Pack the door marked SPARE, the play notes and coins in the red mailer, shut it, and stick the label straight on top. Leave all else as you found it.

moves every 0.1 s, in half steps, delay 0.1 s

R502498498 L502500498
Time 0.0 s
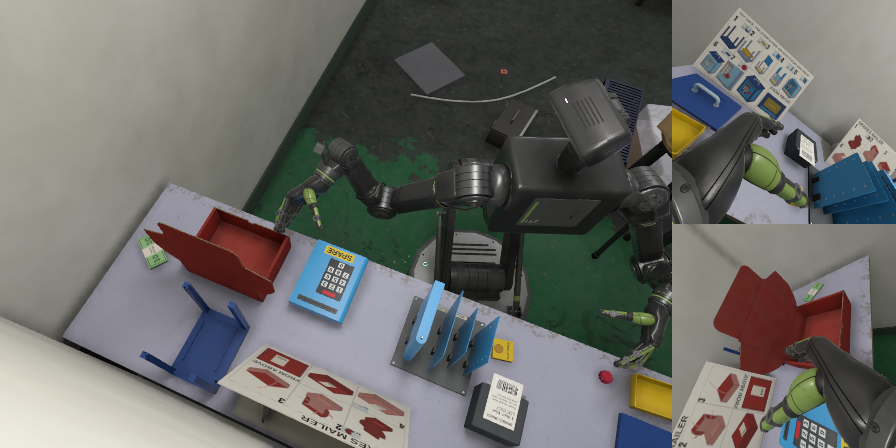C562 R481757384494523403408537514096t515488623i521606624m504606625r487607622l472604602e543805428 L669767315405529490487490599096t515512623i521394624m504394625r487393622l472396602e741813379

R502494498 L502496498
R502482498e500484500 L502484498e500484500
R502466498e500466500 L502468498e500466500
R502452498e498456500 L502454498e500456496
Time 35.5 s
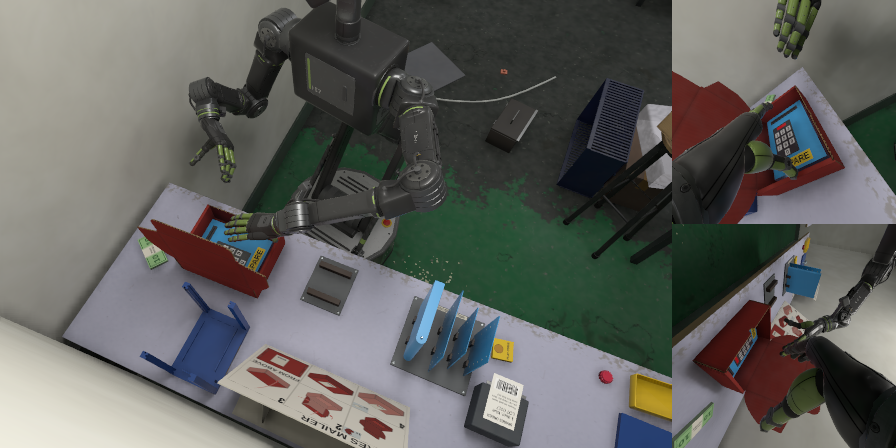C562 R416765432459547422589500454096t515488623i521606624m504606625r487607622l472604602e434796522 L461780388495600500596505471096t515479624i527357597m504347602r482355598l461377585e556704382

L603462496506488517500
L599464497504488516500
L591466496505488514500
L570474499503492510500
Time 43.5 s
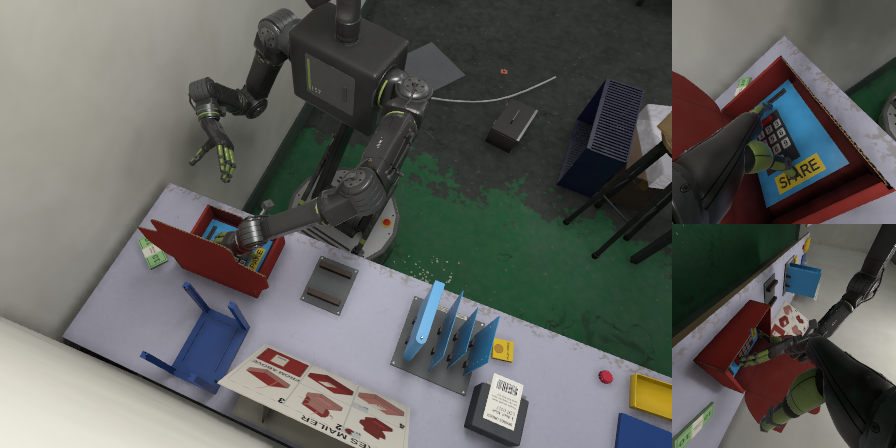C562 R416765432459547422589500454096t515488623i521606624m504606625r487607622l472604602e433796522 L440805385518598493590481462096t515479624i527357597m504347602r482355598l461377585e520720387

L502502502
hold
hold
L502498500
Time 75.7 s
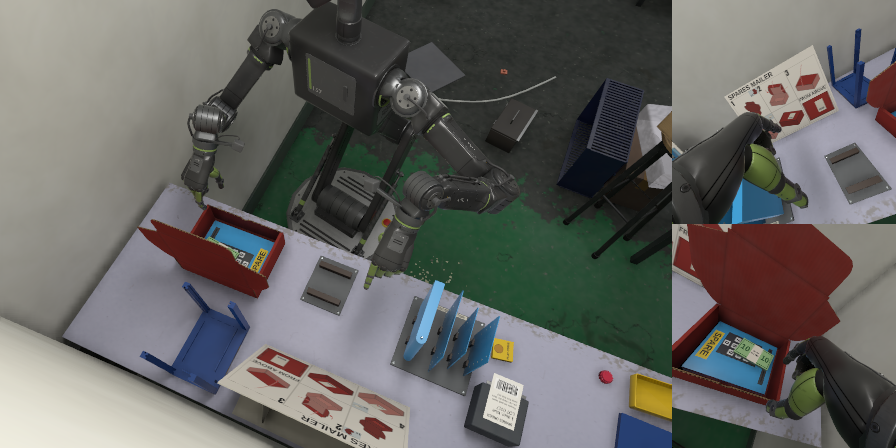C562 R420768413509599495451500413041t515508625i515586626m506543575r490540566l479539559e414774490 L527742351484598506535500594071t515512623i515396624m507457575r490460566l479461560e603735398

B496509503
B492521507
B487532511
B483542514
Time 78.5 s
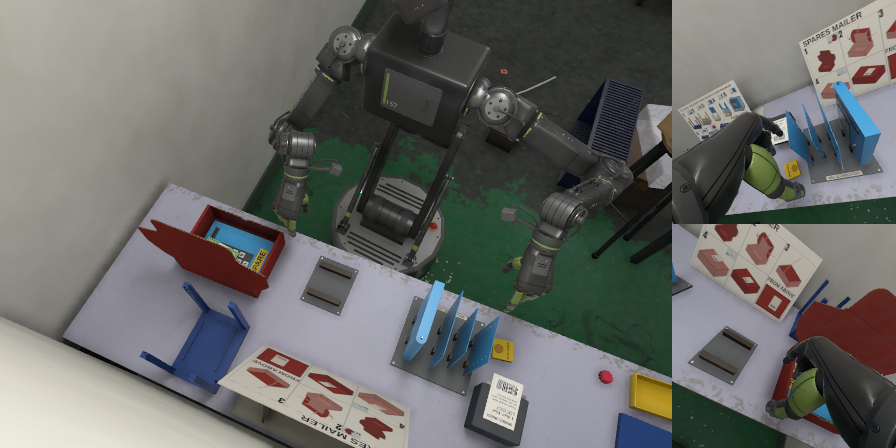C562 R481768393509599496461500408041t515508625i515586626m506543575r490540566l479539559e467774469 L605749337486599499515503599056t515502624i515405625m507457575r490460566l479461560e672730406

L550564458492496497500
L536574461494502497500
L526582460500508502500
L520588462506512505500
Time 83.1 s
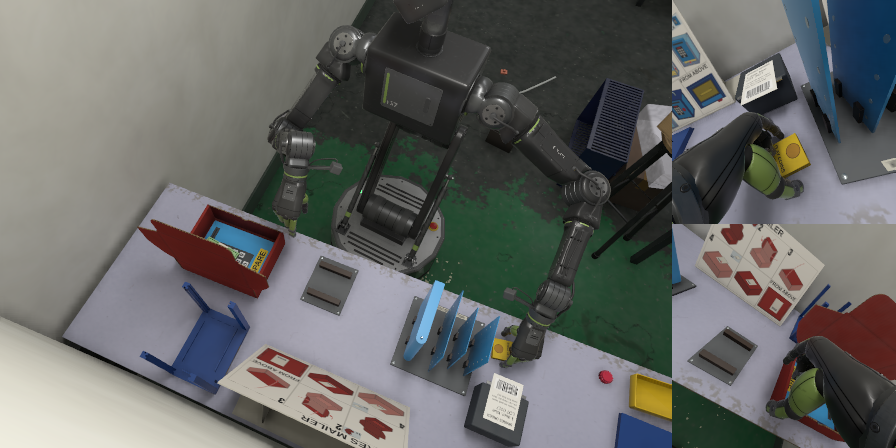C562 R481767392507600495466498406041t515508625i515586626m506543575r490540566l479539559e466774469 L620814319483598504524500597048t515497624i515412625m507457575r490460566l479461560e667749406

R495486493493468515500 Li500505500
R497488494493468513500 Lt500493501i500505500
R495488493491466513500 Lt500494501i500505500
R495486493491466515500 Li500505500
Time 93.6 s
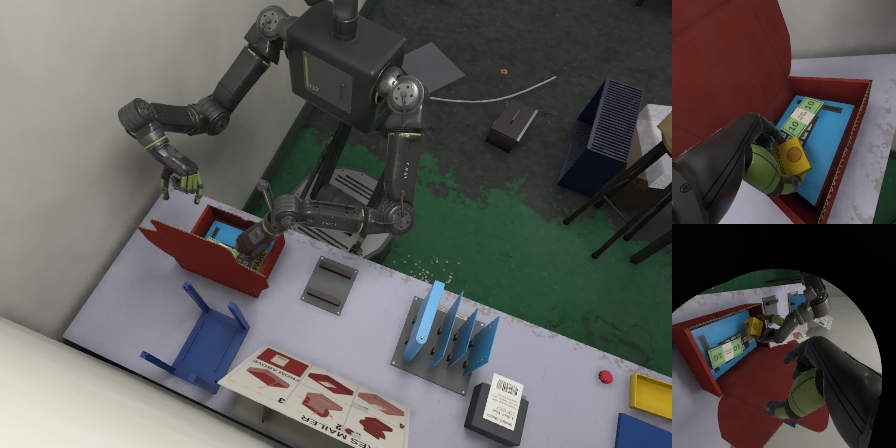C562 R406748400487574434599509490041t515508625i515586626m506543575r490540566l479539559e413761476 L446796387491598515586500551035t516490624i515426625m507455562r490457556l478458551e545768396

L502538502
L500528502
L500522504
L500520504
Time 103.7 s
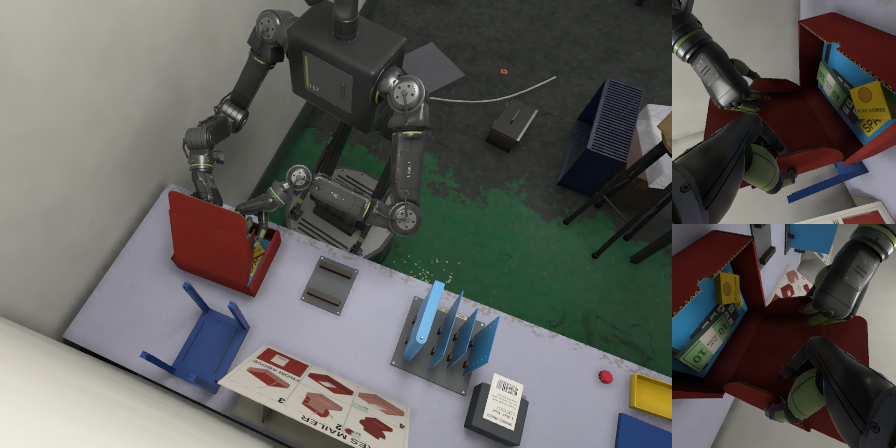C562 R412767392446547430579499438026t514505624i517549625m506543574r490540566l479539559e423786499 L446770380477541412597502476003t513478624i519463619m507457570r490460562l479460556e550765394

R521546538485512509500i501492495m500500497r500500497l501500497e558544564 L514554542477500508500t504481496i502509495m500500497r500499497l500500498
R513546535487510509500t501517497i501492498m500500497r500500497 L517554534479504508500t504480496m500500497l500500498
R503542530489508507500i501492498m500500497r500500497l500501498 L524552526483510508500t505478495m500500497r500499498l500499498
R494534526491504507500t500515497i500491496m500500497r500500497l500500498 L527546517487512507500t506479495r500499498
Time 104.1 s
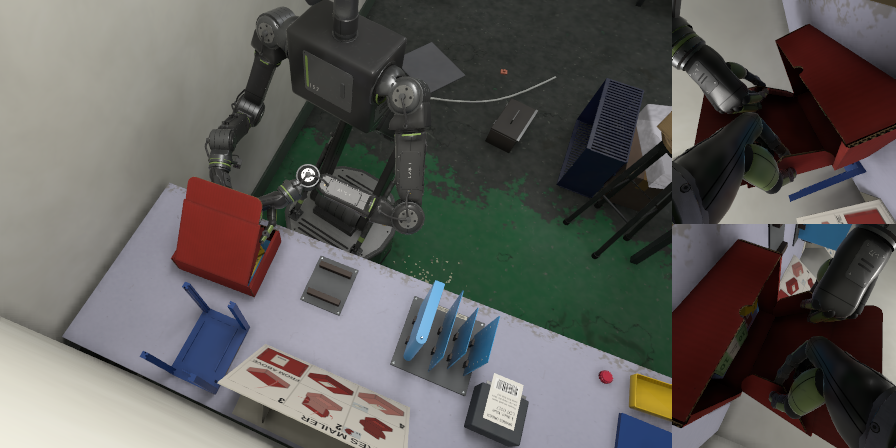C562 R415777400437536431573497432005t516521624i520538619m506543570r490540561l480539555e434795513 L449780387475524406597505475002t512477624i519464620m507457566r490459558l479460553e556775402

R486528521493502505500t500519496i502490494m500500497l500500498 L527540509489514505500t507481495i502510494m500499498l500499499
R485516515t500519496m500500497r500501497l500501498 L522530504494512501500t507483496r499499499l500499499e540494502
R493504507m500500497 L514516503t507484496i502512492m500499499r499499499
R500500502500500500500m500501498 L506508501
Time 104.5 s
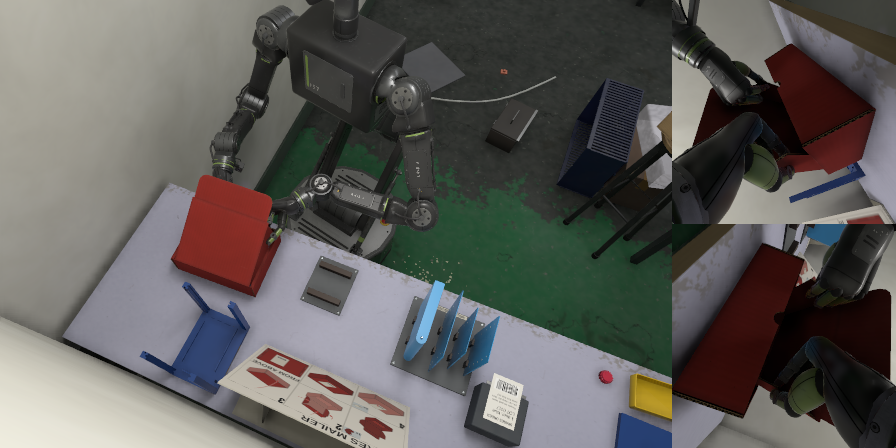C562 R413783405434530431572496430001t516524624i519537620m506544566r490540558l479540553e435797522 L454786390465515408594507466000t511474623i519462621m507456563r490458556l478459551e566776404

Ri502490494m500501498r499501499l500501499
Rm500501499 Lt507486497r500499500
Lt503493499i501506497
Rr500502499l500501500 L504504502t500501500i500499500r500501500
Lt500502500i500498500r500501500
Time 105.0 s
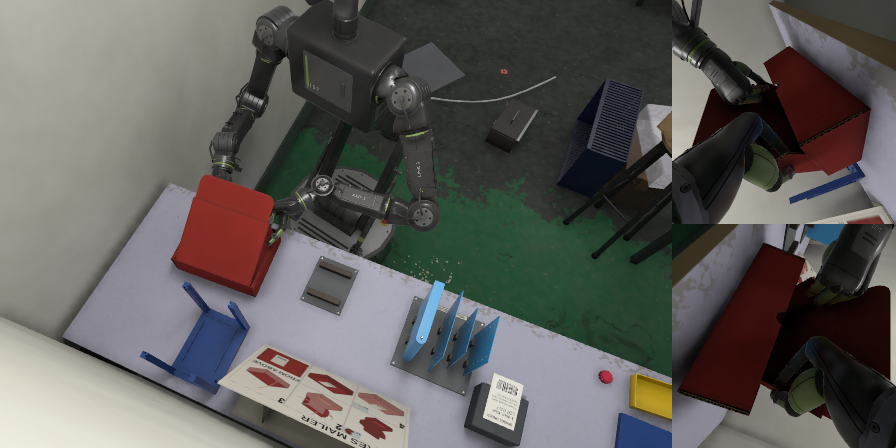C562 R412783405434530431572496430001t515525624i519537620m506545563r490542557l478541551e435797523 L454787390464515408593506465001t511474624i519461621m507455563r490457556l478458551e566776404

Lt500504500i500496500
Lt501510500i498480502m500501503r500501502l500501502
Rt502514497i502491495 L502500500t503520500i497465504m500500506r500501504l500501503
Rt502508499i501496498 L509500513t503527500i497458504m500500506l501503504
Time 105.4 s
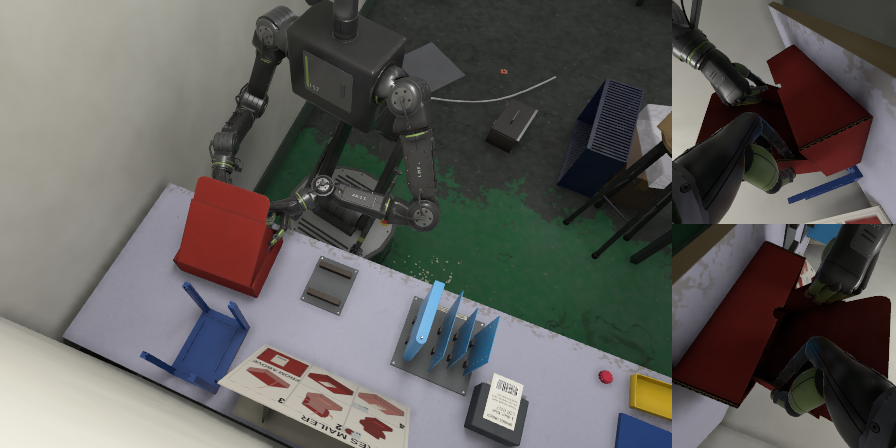C562 R412783405434530431572496430001t515524624i519537620m506545563r490543556l478542551e435797523 L455787390465516408594506465010t511479624i518453622m507456564r490459557l478459551e567776404

Rt501506499i500498499 L519498532t503524500i498459502m500500506r500501506l501501505
L529498551t501517499i499473500m500501505
L536500562t501505499i500487498r500500504l500500503
Rt502506499 L543500556498500500500r500500502
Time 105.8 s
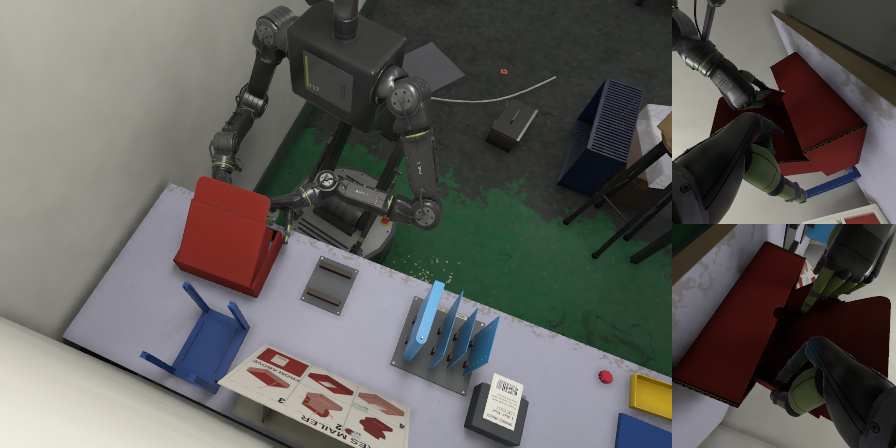C562 R412783405434530431572496430003t515523624i520537620m506545563r490543556l478542551e435797523 L458787396465516408594506465066t515509624i515401626m507456572r490460563l479461557e569778406

Ri499498499 L548498543m500500501r500500502l500500502e535498513
L565494516e558476501
L585490488e587452496
Rt502507499 L597490469e601430495
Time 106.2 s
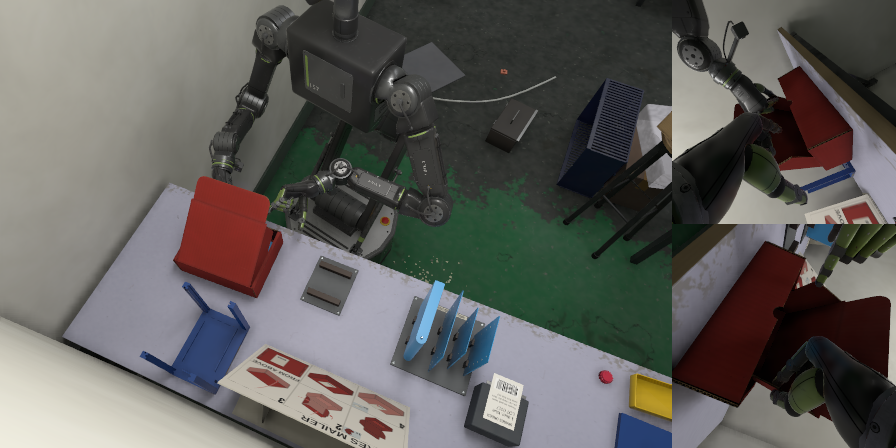C562 R412783405434530431572496430003t515523624i521538621m506545563r490543556l478542551e435797523 L469787404464515408593506465068t515509623i515397625m507457574r490460566l478461559e578777409

Rt503509499i500496498 L594490465502498500500
Rt503512498i500494497 L563494454508494497500
Rt503513497i501492495 L514500437517488494500
Rt502515497i502491495 L477504424523484490500
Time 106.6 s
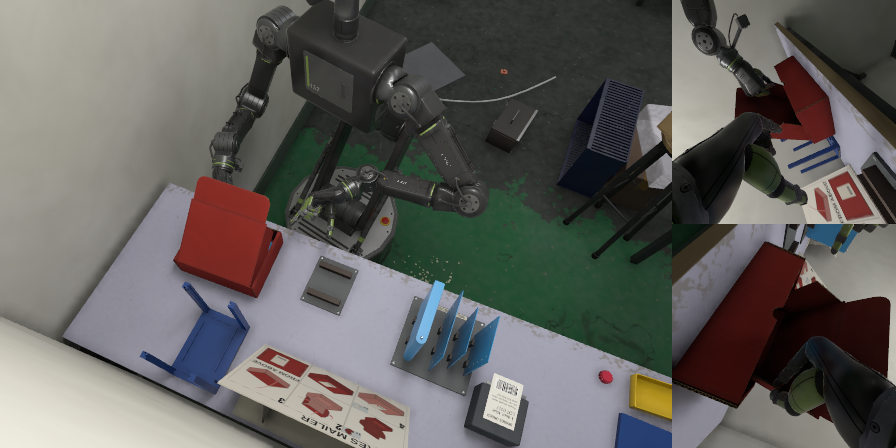C562 R413783405434530431572496430002t516524624i519537620m506545563r490543556l478542551e435797522 L488786396466518408594506467068t515509623i515397625m507457574r490460566l478461560e597761408

Rt502513497i502493496 L457504420527482490500
Rt502514497i502491495 L451500419529482489500
Rt502516496i502489494 L451494421529484487500e430486453
Rt502517496i502488493 L449486425530484485500e424474449
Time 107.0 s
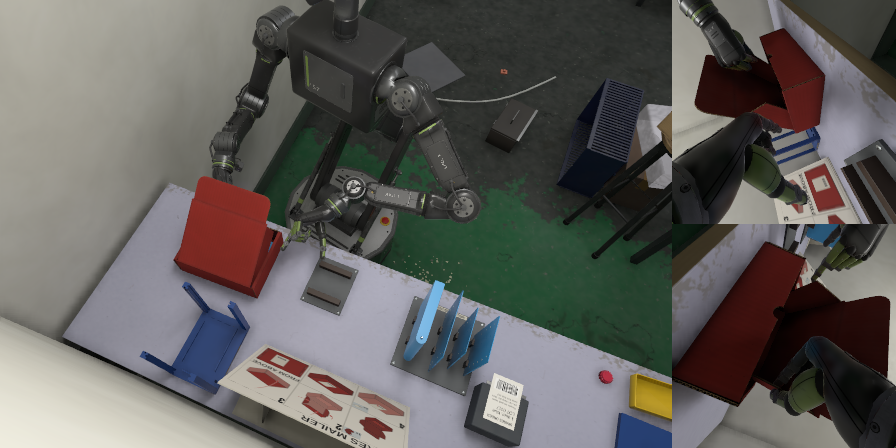C562 R413783405434530431572496430001t516524624i519537620m506545563r490543556l478542551e435797523 L481788379480538410598504480068t515509623i515397625m507457574r490460566l478461560e588761401

Rt502518496 L446478429530486483500
L444470434530486483500
Rt503516496i502491494 L443466442530488483500
Rt503518495i503489493 L440464454530488483500
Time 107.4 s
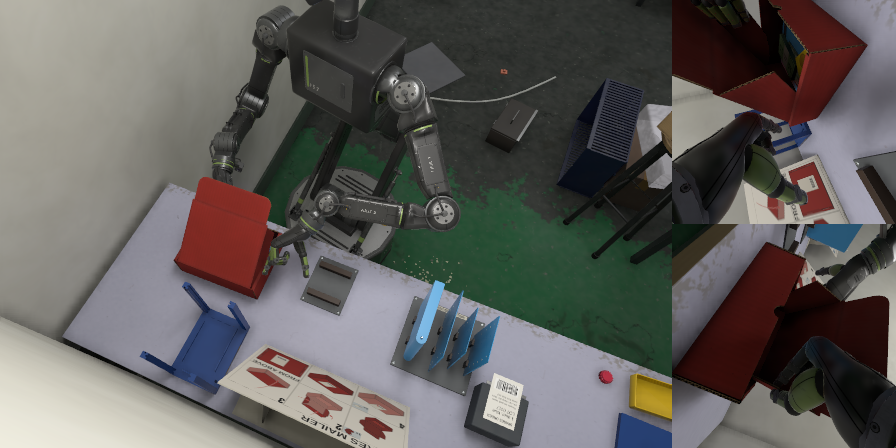C562 R413783405434530431572496430001t516524624i519537620m506545563r490543556l478542551e435797523 L470785362497558419599493491068t515509623i515397625m507457574r490460566l478461560e570755391

L437460462528488481500
L436464476528488481500
Rt503517496 L437472488528488481500
L435482504526486482500
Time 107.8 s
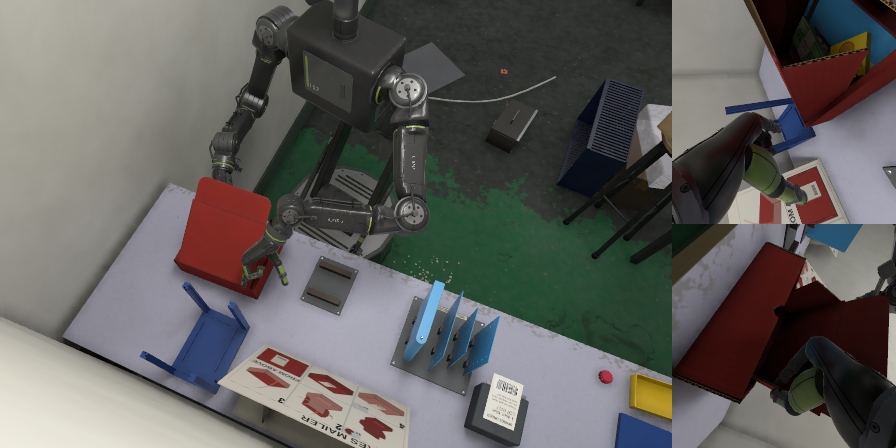C562 R413783405434530431572496430001t516525624i519537620m506545563r490543556l478542551e435797523 L456779353514573433598479498068t515509623i515397625m507457574r490460566l478461560e547747386

L434492518524484482500
L433504530524482482500
L432510538524482482500
L438514538522482484500
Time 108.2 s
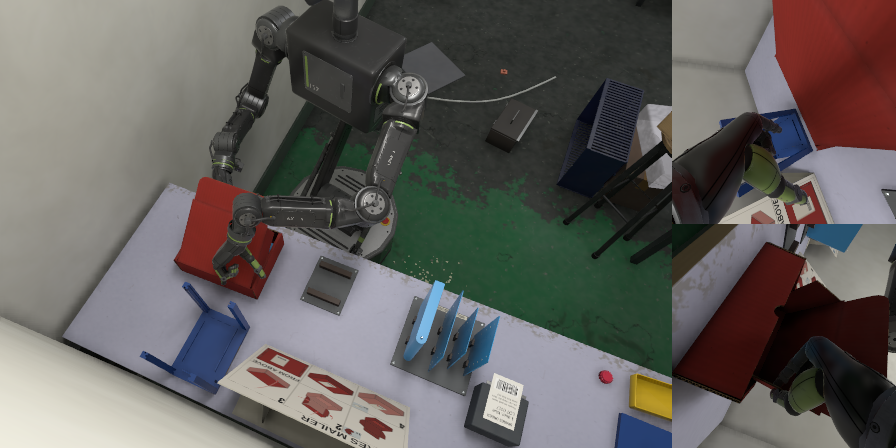C562 R412783405434530431572496430001t516525624i519537620m506545563r490543556l478542551e435797523 L442778357533581451593465504068t515509623i515397625m507457574r490460566l478461560e522740390

L449518533519484486500
R502498500 L466526525513490489500e431472546
Rt502513497i502490494 L486534517506496497500e472488519
Rt502515496i502488493 L501540506502498500500e495506506
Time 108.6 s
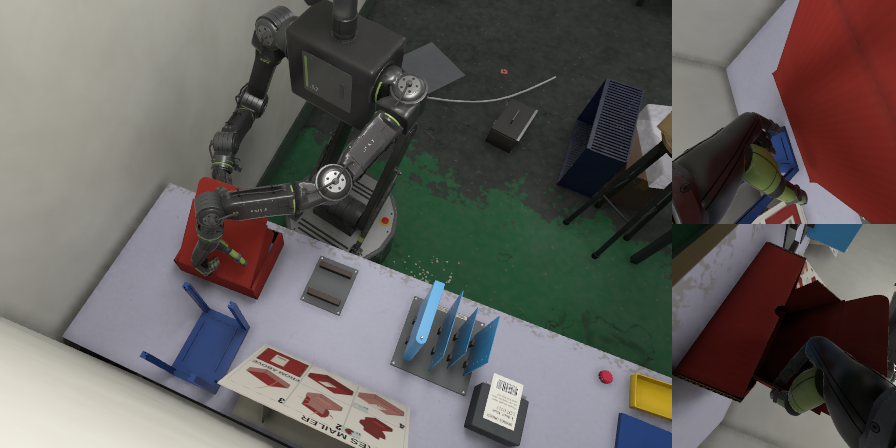C562 R412783405434530431572496430001t516525624i519537620m506545563r490543556l478542551e435797523 L431783365547582467588453508068t515509623i515397625m507457574r490460566l478461560e501734401

Rt502513497i502490494 L506540505e502512502
Rt502507499i501495498 L506528505e502506498
Ri501497498 L504514504
L504504504500500500500
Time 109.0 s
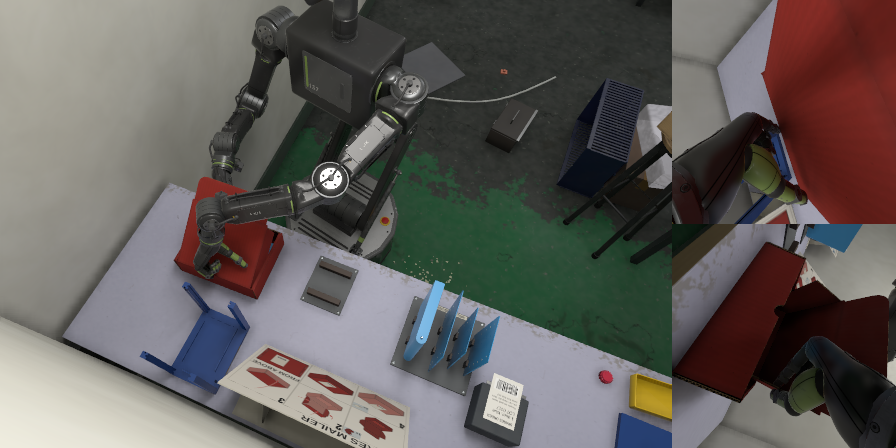C562 R412783405435530431572496430002t516524624i519537620m506545563r490543556l478542551e435797523 L431790366547582468588453509068t515509623i513397624m507457574r490460566l478461560e501735402

Rt502510498i501495497 Li504500500
Rt501506499i500497499
Rt500503500i500499500 L504504498502500496500
R502496500t500499500i499500500 L503508492503500492500i505499501
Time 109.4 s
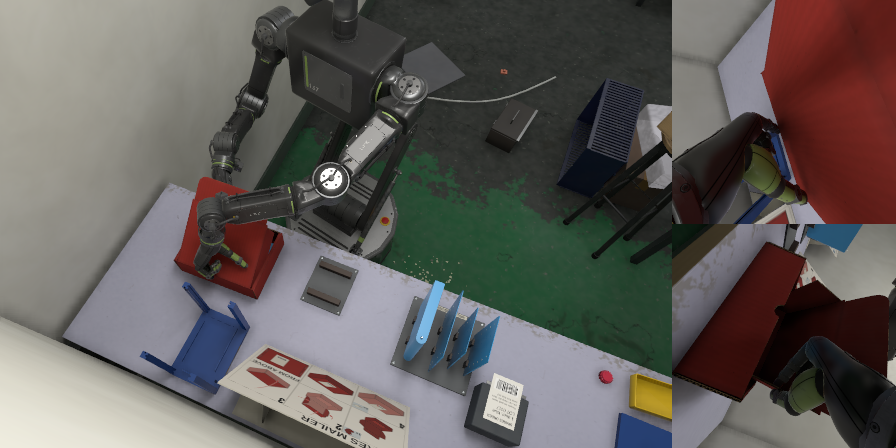C562 R412783405434530431572496430002t516524624i519538620m506545563r490543556l478542551e435797523 L431791366547582468588453510067t515509623i513398624m507457574r490460566l478461560e502735401

Rt500498500i499502501 L503506494501500492500
Rt500496499i499504501 L504502498501500494500
Rt501491499i498519502m500499503r500498502l500499502
R504500500t501485499i497530503m500499507r500497504 Li501502501
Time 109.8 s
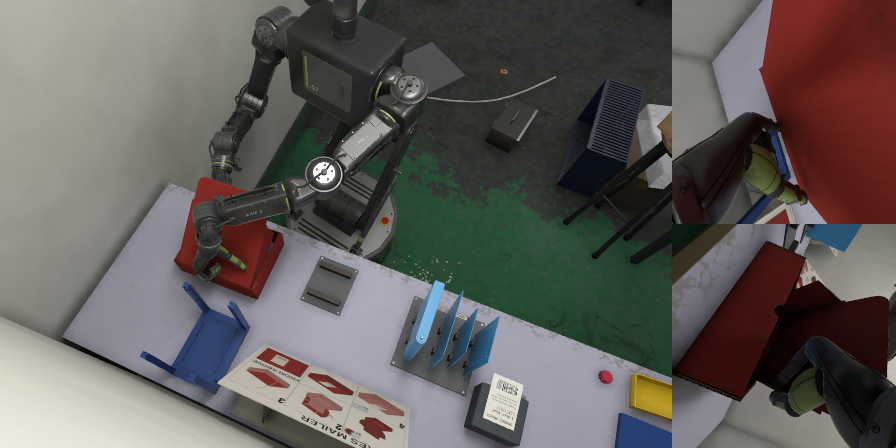C562 R412783405434530431572496430006t515521624i519539621m506545563r490543556l478542551e435797523 L431791365551581469586450510068t515509623i516396624m507457574r490460566l478461560e497734405

R503500514t500492500i497527503m500498507r500497504l501498505 Lt501500501
R500502538t499502500i498518502m500500504r500499506l500499504
R497504558t499509501i499508501m500501503l500500503
R495504570t500509501m500500502r500501503l500500502 Li500502500
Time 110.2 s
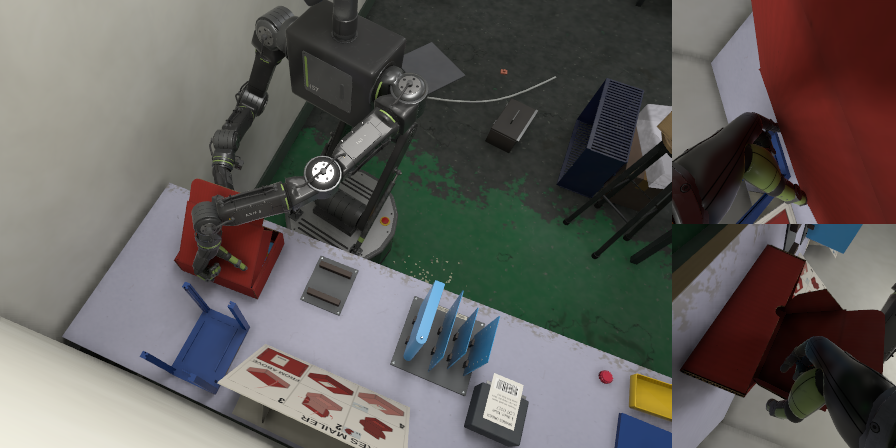C562 R412784408434530431572496430031t515511624i515570625m506543570r490540561l478540556e435797527 L431792365551580470586449510069t515510624i516396625m507457574r490460566l478461560e497733405

R497504574m500500502r500500502e501488578 Lt501499500
R497506578i500501500m500500502r500500502l500500501
R495502578500502500500m500500502l500500501 Li500498499
R493494578498504496500
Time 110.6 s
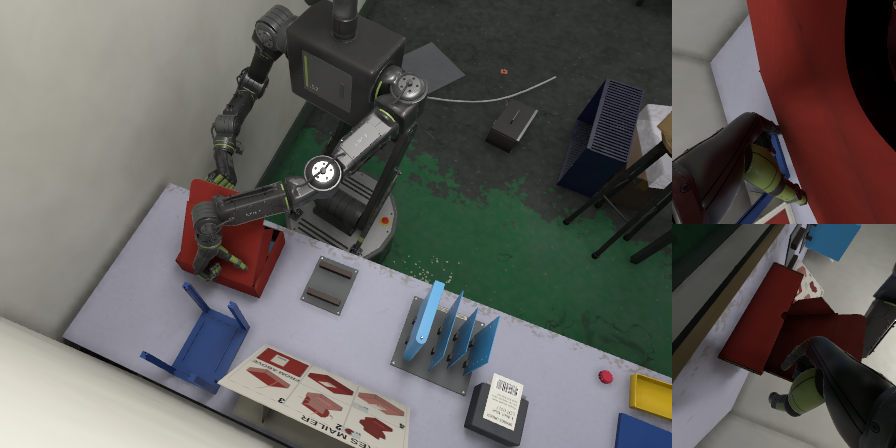C562 R411785425434530431572496430024t515519625i515574625m506543573r490540565l478540558e434794545 L431792365551580469586449510066t515510624i516401626m507457574r490460566l478461560e497734405

R488464547497510488500 Li499496498
R480426500496516480500 Li500495498
R477404468496522474500l501499501e504538392 Li500494498
R476400460497524472500e496532367
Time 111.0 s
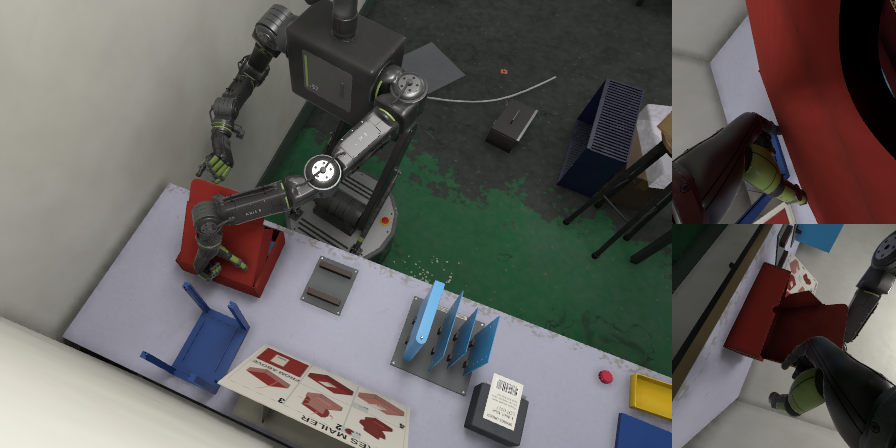C562 R408778434433534434566488426024t515519625i515574625m506543574r490540566l478540558e434792551 L431792365551580469585449510066t515509623i515401626m507457574r490460566l478461560e497734406

R477398462495524471500e485514362 Li500494498
R479400466492524473500e479496363 Lt501499500i500494498
R487404469492524475500e481482364 Lt501498500i500498499
R497408468492524475500e469466379 Lt501496500
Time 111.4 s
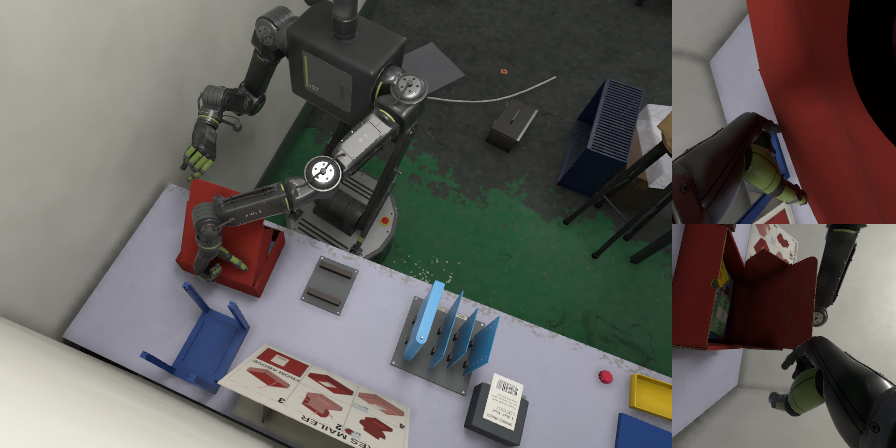C562 R402757427431547445548472417024t515519625i515574625m506543574r490540566l479539559e431795521 L431792365551580470585449509068t515509623i515397624m507457574r490460566l478461560e497734406

R505410466490524475500e462452394 Li500501500
R511414467488524477500e454442409
R521418470486526479500e455436421 Lt501498501
R529424473484526478500e467436429
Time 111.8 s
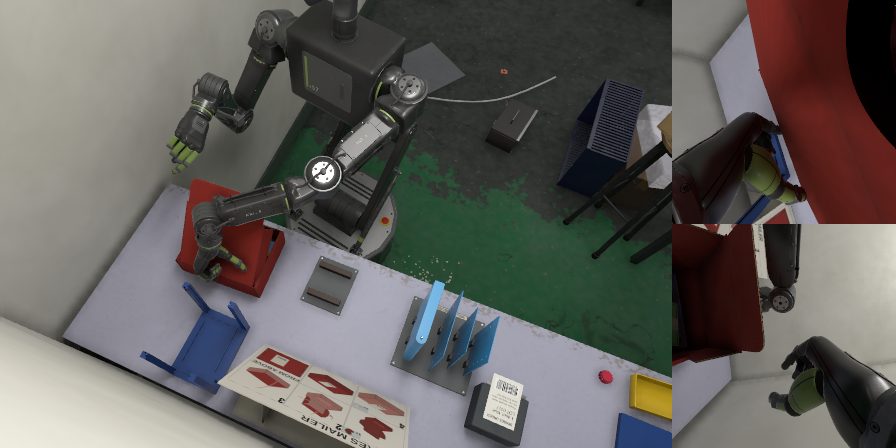C562 R402739420432557453526458413024t515519625i515574625m506543574r490540566l479539559e423786497 L431792365551580469585449509062t515506623i515401626m507457574r490460566l478461560e497734405

R541432474482524480500e480442436 Li500495499
R557446475479522484500e491452443 Lt501500500
R570460480475520488500e500462454 L504498502i500497499
R578474485473518489500e508472463
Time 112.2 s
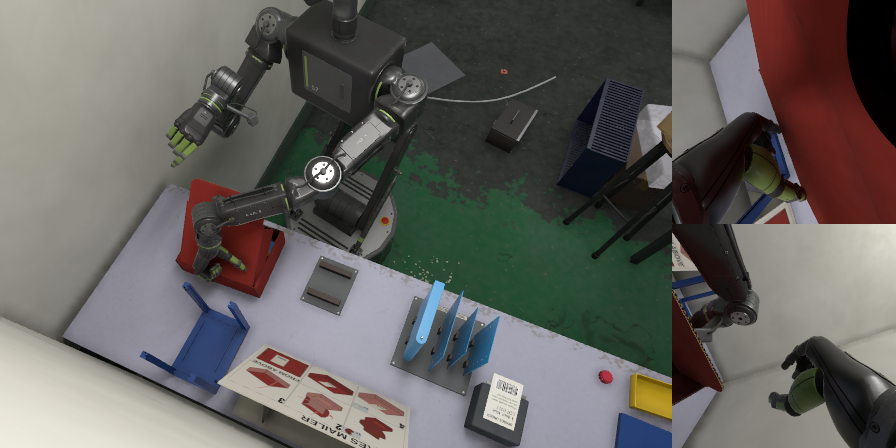C562 R410724414433561458502445417024t515519625i515574625m506543574r490540566l479539559e418773483 L431792365551580469585449509064t515506624i515397625m507457574r490460566l478461560e497734405

R579488491471516491500e521492474
R579504497467510491500e537518487
R574518503467504493500e541540508
R570530509464500495500e538552528
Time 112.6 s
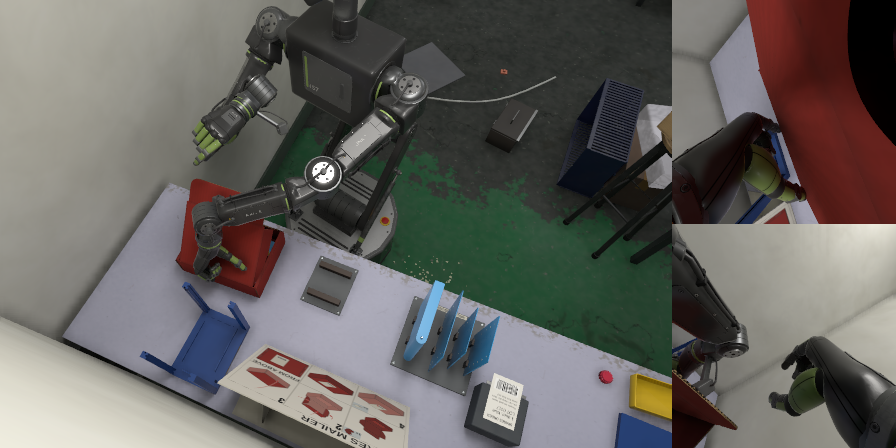C562 R427722411432556452488428432024t515519625i515574625m506543574r490540566l479539559e423771477 L431792365551580469585449509064t515506624i515397624m507457574r490460566l478461560e497734405

R559538514464498497500e526556547 Lt502500500
R547542516466494497500
R535546515466490495500
R527550517466488495500
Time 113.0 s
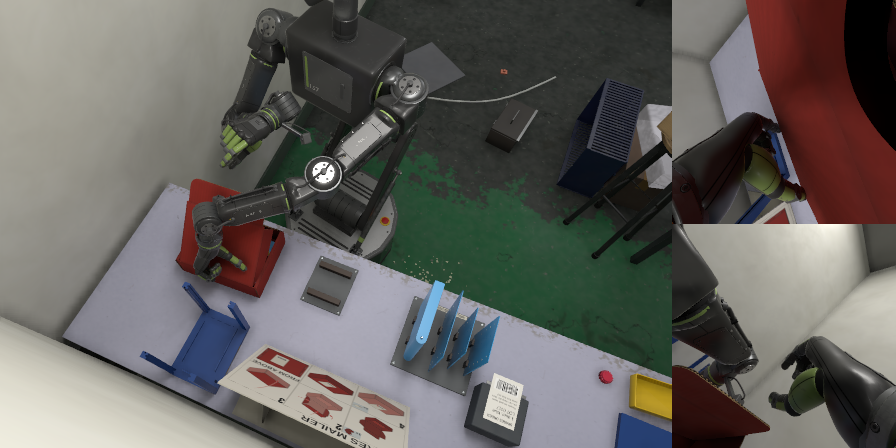C562 R440729413435544438486413453024t515519625i515574625m506543574r490540566l479539559e429783486 L431792365551580469585449509064t515506624i515397624m507457574r490460566l478461560e497734405

R522552518466488497500
R518550518468488497500
R511544507476490498500
R503532490488494499500
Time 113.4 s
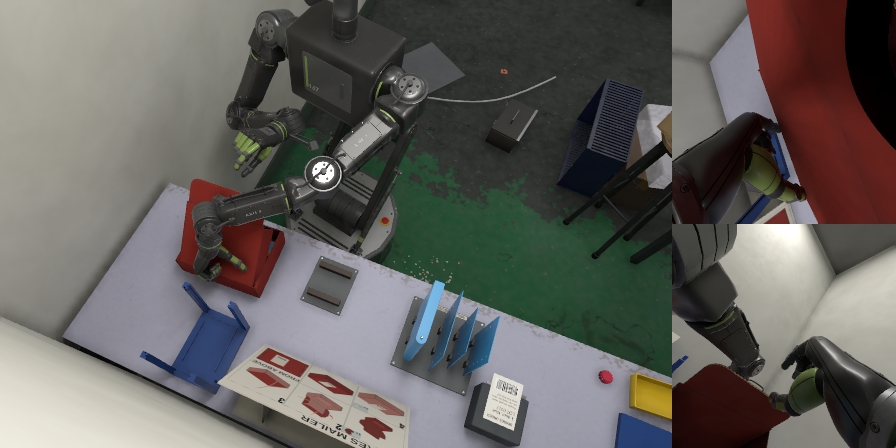C562 R445740416442528423486404475024t515519625i515574625m506543574r490540566l479539559e428791504 L431792365551580469585449509064t515506624i515397624m507457574r490460566l478461560e497734405

R497520486
hold
R502500500
hold
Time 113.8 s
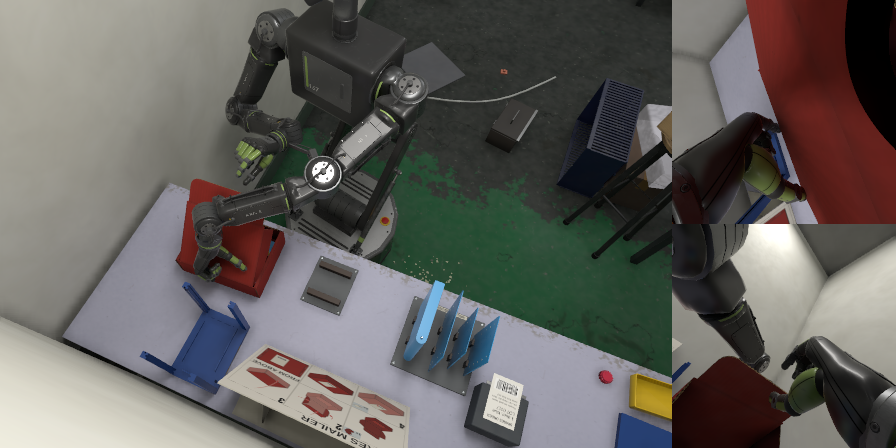C562 R444745414444524421487403480024t515519625i515574625m506543574r490540566l479539559e427792508 L431792365551580470585449509064t515506624i515397624m507457574r490460566l478461560e497734406

hold
hold
hold
L504498500
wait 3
R502498500 L504498502
hold
hold
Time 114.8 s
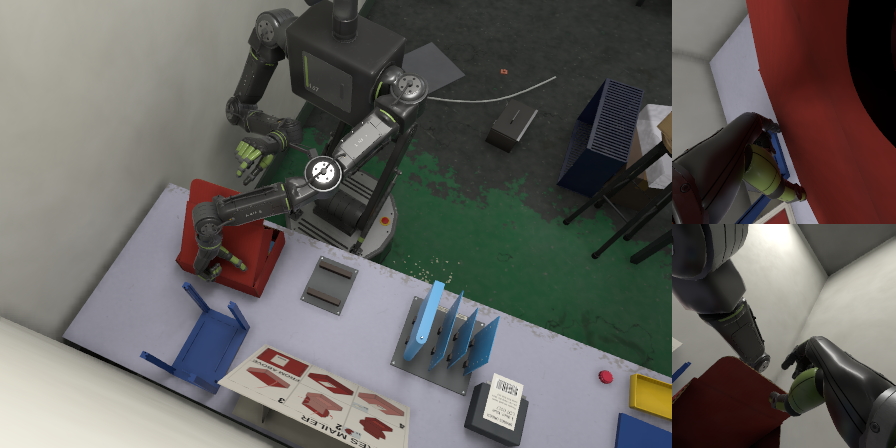C562 R445745414444524421487403480024t515519625i515574625m506543574r490540566l479539559e427792508 L431792365551580469585449509064t516506624i515397624m507457574r490460566l478461560e497734405

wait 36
Lt502500500
hold
hold
Lt503500500
hold
hold
hold
hold
hold
hold
hold
hold
hold
hold
hold
hold
hold
hold
hold
hold
hold
hold
hold
hold
hold
R494498483500498500500t500504499i500496500
R485500464
R484508460i500499500
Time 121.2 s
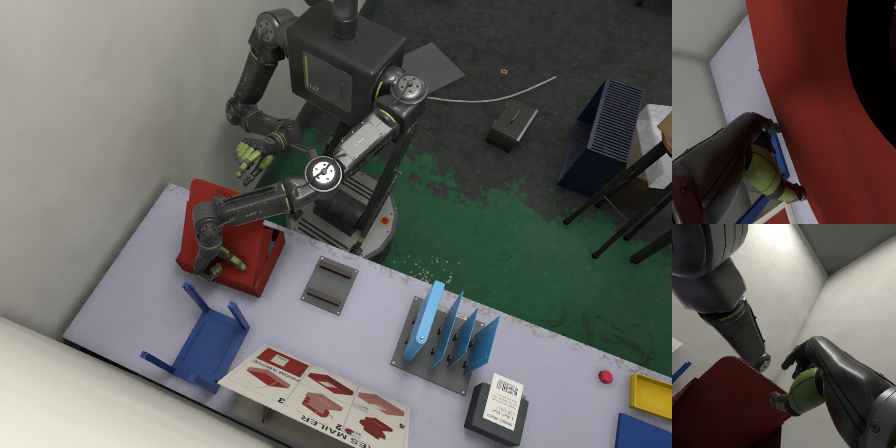C562 R444745412445524420487403480023t515520625i515573625m506543574r490540566l479539559e427791507 L431792365551580469585449509064t516505624i515397624m507457574r490460566l478461560e497734405

R485516464500498500500t500508499i501494499m500500499r500500499l500500499
R490520473t500502500i500497500m500501500r500501500l501500500
R494520481t501508498i501490498m500500498r500500498l500500499
R497512490t499497501i499502501m500500501r500500501l500500501
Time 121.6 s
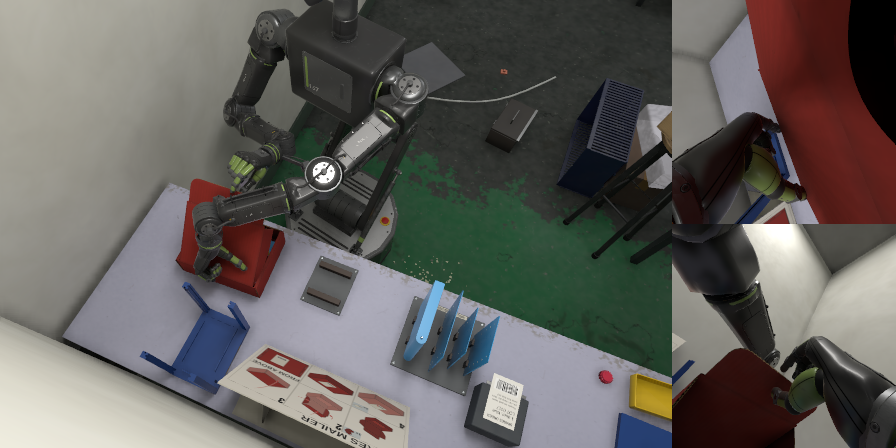C562 R440748404445524420487403480014t515527624i516568625m506543574r490540565l479539559e426790505 L431792365551580469585449509064t516505624i515397624m507457574r490460566l478461560e497734405

hold
Rt499495501i499505501r500500501
hold
hold
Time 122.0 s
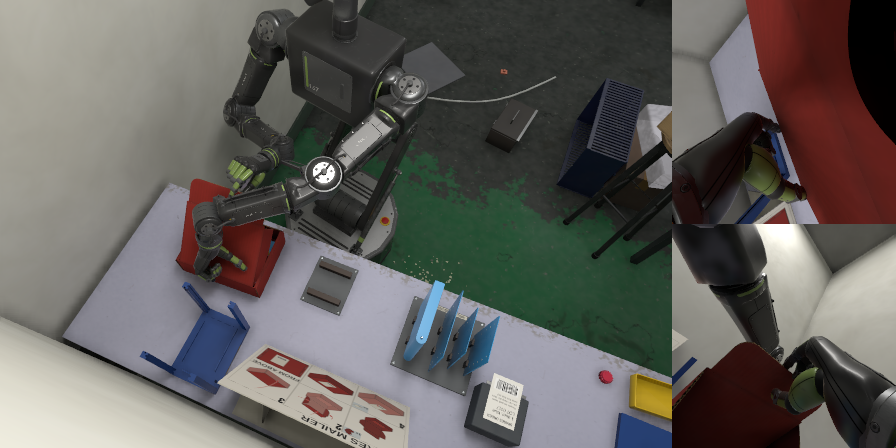C562 R440750403446524420487403480017t515524624i515570625m506543574r490540566l479539560e426790505 L431792365551580469585449509064t516505624i515397624m507457574r490460566l478461560e497734405

hold
Rt500505500i500495500
R502496502
Ri500495500
Rt500504500i500495500
Ri500495500
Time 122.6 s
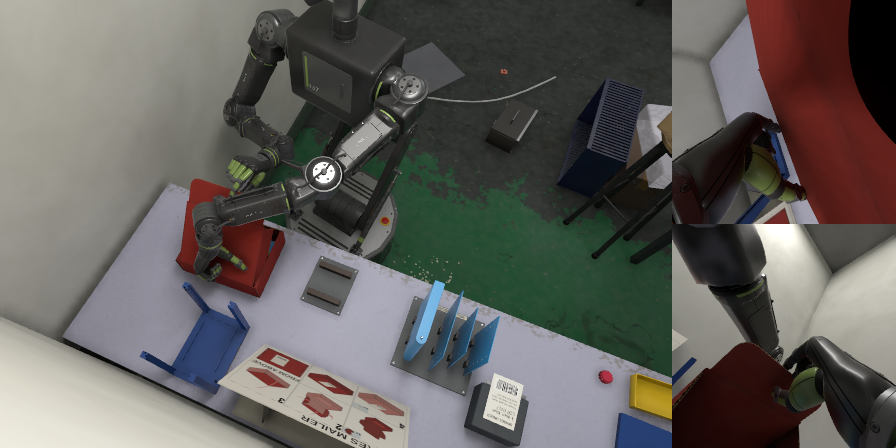C562 R440750403446524420487403480011t515528624i515565625m506543574r490540566l479539560e426790505 L431792365551580469585449509064t516505624i515397624m507457574r490460566l478461560e497734405

R504498500t500503500i500494500
Rt500504500i501494500
Rt500504500i501494500
Rt500504500i500499500
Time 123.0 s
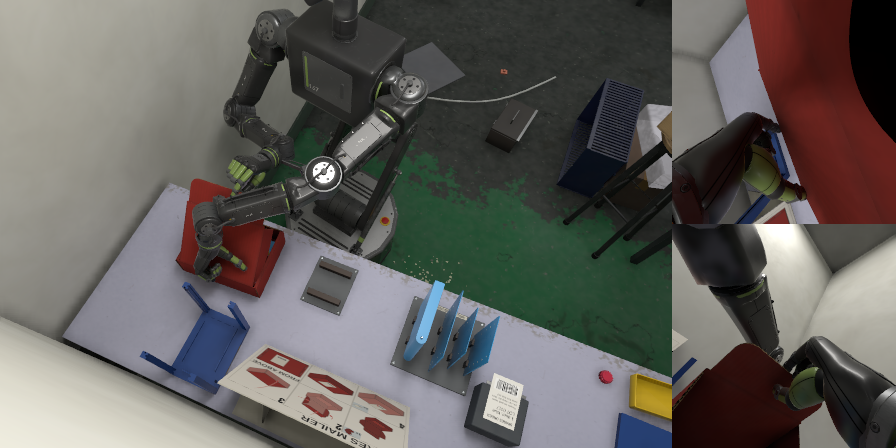C562 R440750403446524420487403480004t515532624i516559626m506543574r490540566l479539560e426790505 L431792365551580469585449509064t516505624i515397624m507457574r490460566l478461560e497734405

R502500502t500504500
Rt500504500
Rt500504500
Rt500505498i501493498
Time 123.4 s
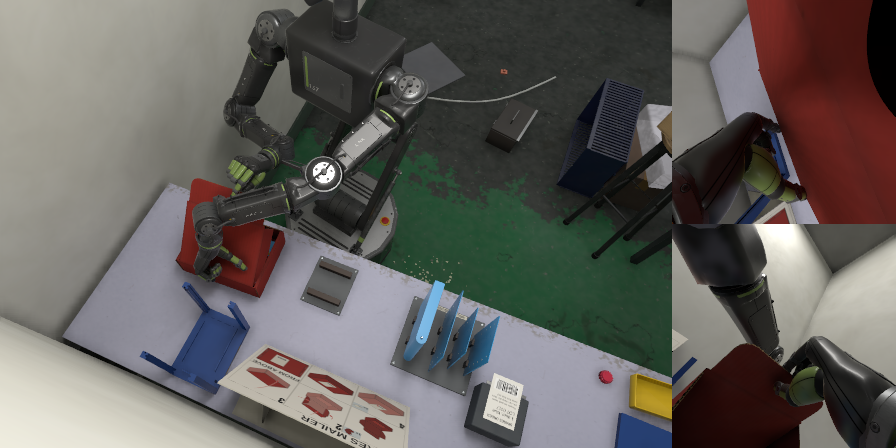C562 R440750403446524420487403480000t515537625i516558626m506543574r490540566l479539560e426790505 L431792365551580469585449509064t516505624i515397624m507457574r490460566l478461560e497734405

Rt502517493i504480492m500500497r500500497l500500498
Rt504528486i506469484l501500497
R502500502498500500500t504532483i505470482m500500497r500500497
R505512509494500503500i504472483m500500497r500500497l501501497
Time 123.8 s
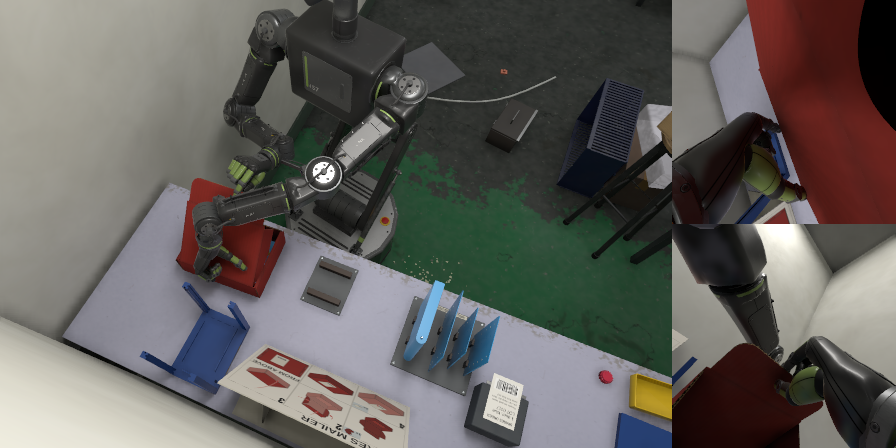C562 R440750403446524420486403480000t516540623i518552624m506543572r490540564l479539557e426790505 L431792365551580469585449509064t516505624i515397624m507457574r490460566l478461560e497734405

R508524517489500507500i505472484m500500497r500500497
R508532519487500509500m500500497r500500497l500500498
R508536519485500511500t506529485m500500497r500500497l500500498
R507540515483500512500 Lt498503500
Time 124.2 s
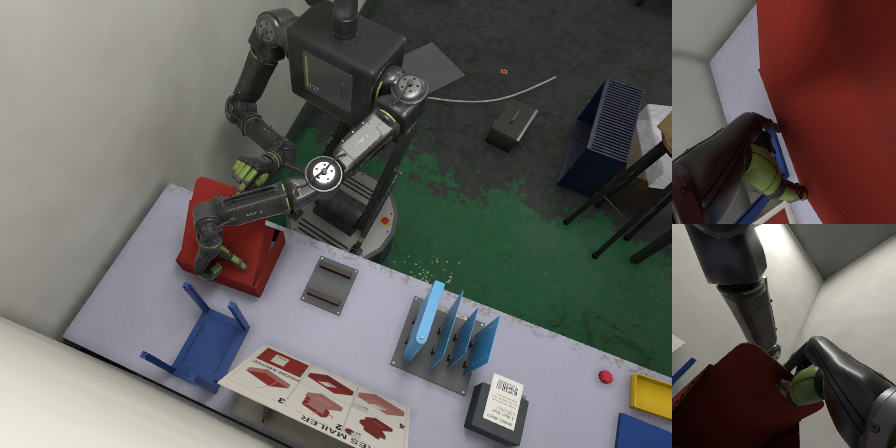C562 R441755406445515418491401488000t514541623i517553624m507544568r490540560l479540555e427792509 L431792365551580469585449509064t518505624i515397624m507457574r490460566l478461560e497734405

R505544509478500516500i506471483m500500497r500501497l500501498 Lt497504500
R504546504476500518500
R500546500474500518500m500500497l500501498
R495546491474500520500m500501498r499501499 Li503503501
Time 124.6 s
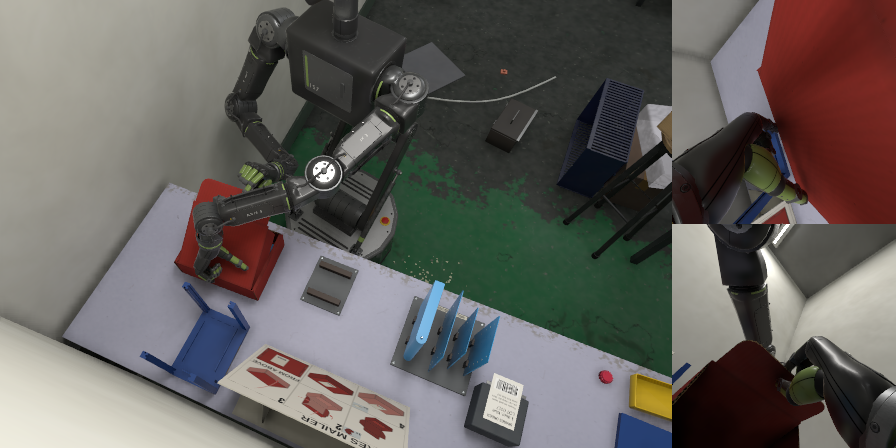C562 R442763409444495418503400505000t515542623i517554625m507544565r490541557l479541552e426792512 L431792364551580469586449510069t516509624i512394623m507457574r490460566l478461560e497734405

R494544483474500520500 Li504505502
R490542477476500516500 Li506507503
R488536475481500514500t504525487i506468482r500502499l500501500 Li508508504
R490524479491500509500 Li508509504
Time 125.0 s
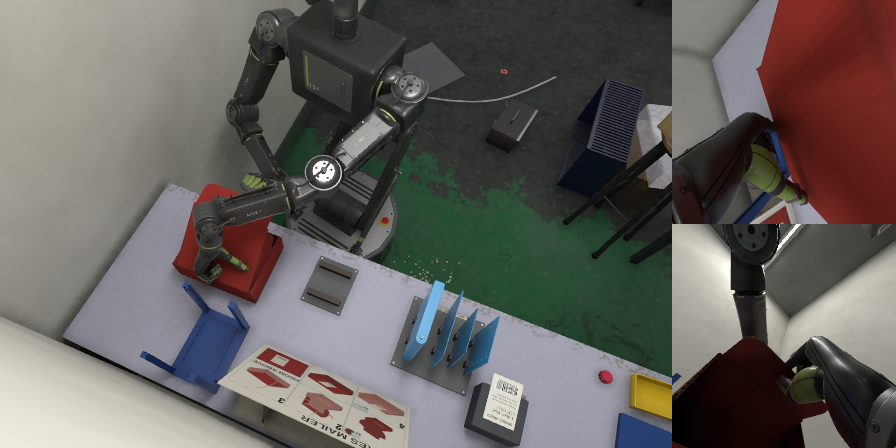C562 R442770407446471421516404525000t515547621i516557625m507545563r490542556l478541551e428792506 L431791364551580469586450512070t515510624i510392622m507457574r490460566l478461560e497734406

R493510487 Li509511505
Li509511504
Rt503526485i506467482 Li509511504
R496502496 Li509512504
